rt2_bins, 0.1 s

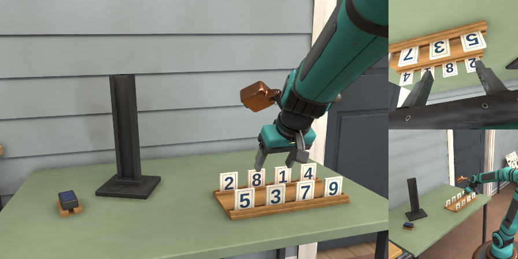R 517 -98 157, 55 2 -84, -5 100 -1, 73. Camera -139 213 413, 96 -17 -23, -18 -98 -2

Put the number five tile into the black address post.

0 131 136 118 128 123 127 86
